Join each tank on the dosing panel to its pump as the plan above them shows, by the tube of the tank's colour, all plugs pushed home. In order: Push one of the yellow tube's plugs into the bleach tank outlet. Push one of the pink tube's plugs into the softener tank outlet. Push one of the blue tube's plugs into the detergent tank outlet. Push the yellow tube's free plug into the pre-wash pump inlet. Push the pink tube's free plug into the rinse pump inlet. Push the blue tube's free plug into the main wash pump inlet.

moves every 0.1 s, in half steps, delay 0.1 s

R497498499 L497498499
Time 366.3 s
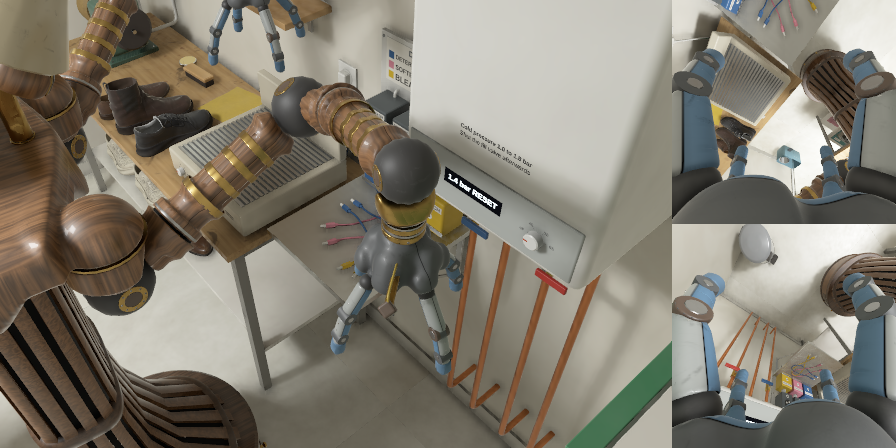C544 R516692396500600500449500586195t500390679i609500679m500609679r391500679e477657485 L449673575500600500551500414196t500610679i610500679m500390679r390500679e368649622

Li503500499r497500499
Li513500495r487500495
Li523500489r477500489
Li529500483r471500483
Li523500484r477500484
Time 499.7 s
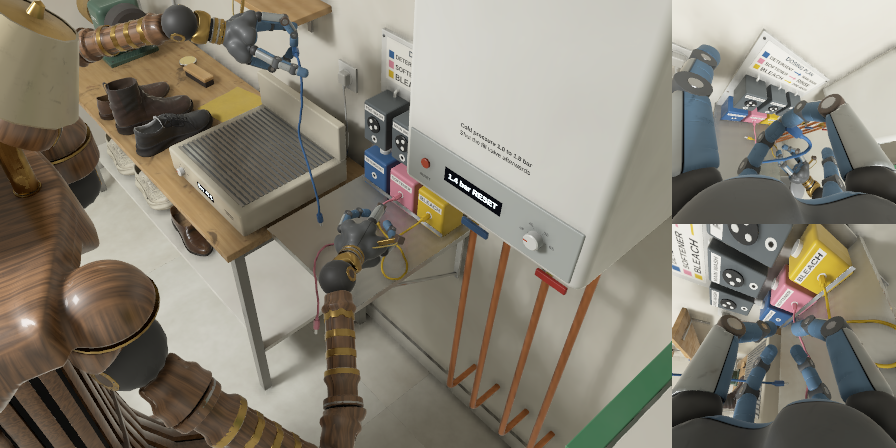C544 R515777535535526590462592488036t500472679i528500679m500528679r472500679e485784370 L469688597593534514534406505000t500509661i615500677m501490661r385500677e305697600

hold
hold
hold
hold
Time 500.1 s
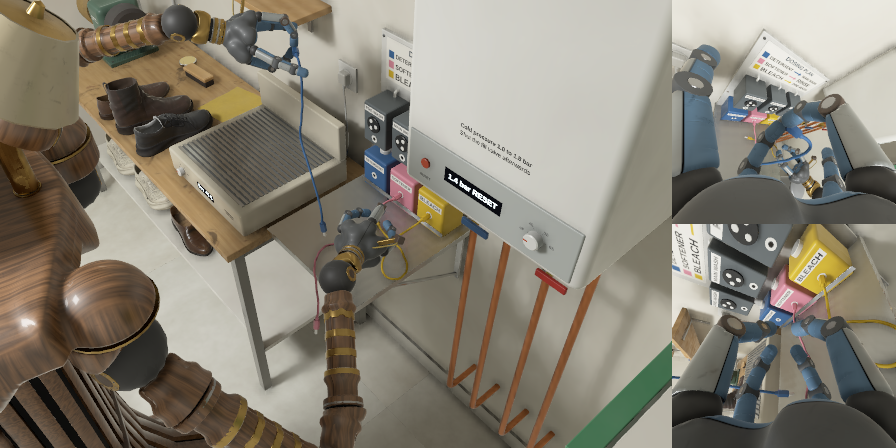C544 R515777535535526590462592488036t500472679i528500679m500528679r472500679e485784370 L469688597593534514534406505000t500509661i615500678m501490661r385500677e305697600

hold
hold
hold
hold
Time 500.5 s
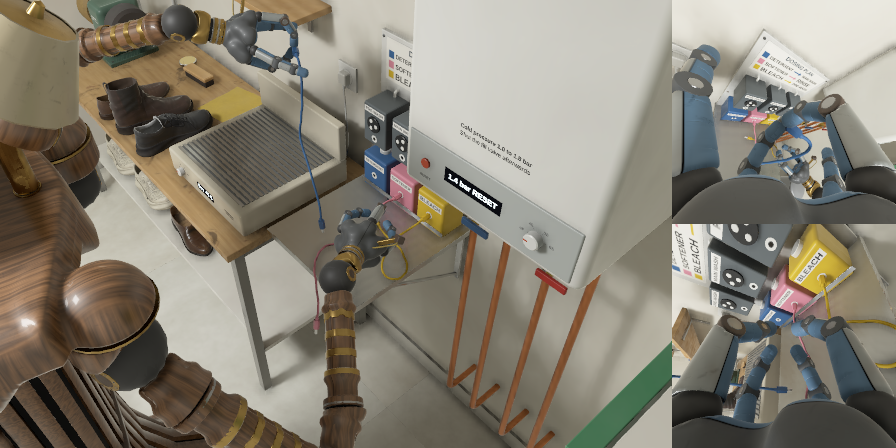C544 R515777535535526590462592488036t500472679i528500679m500528679r472500679e485784370 L469688597593534514534406505000t500509661i615500678m501490661r385500677e305697600

hold
hold
hold
hold
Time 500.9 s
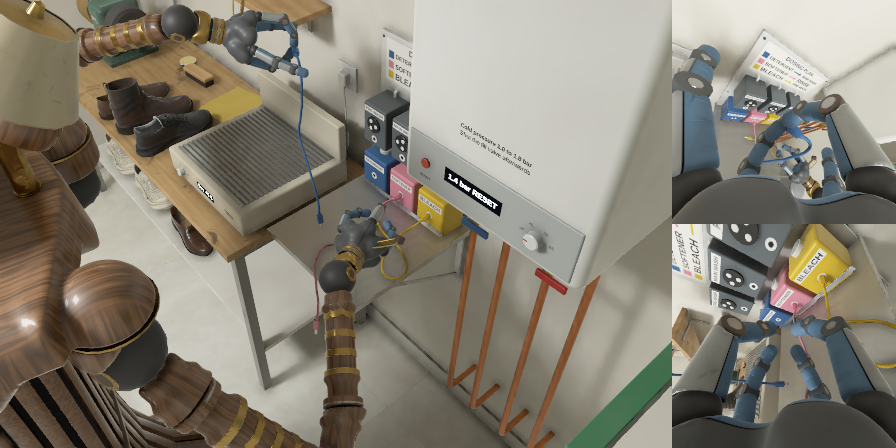C544 R515777535535526590462592488036t500472679i528500679m500528679r472500679e485784370 L469688597593534514534406505000t500509661i615500678m501490661r385500677e305697600

hold
hold
hold
hold
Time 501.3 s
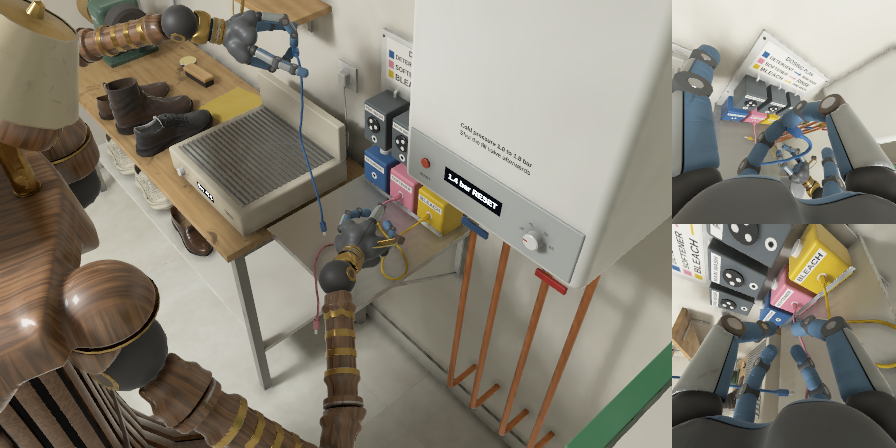C544 R515777535535526590462592488036t500472679i528500679m500528679r472500679e485784370 L469688597593534514534406505000t500509661i615500677m501490661r385500677e305697600

hold
hold
hold
hold
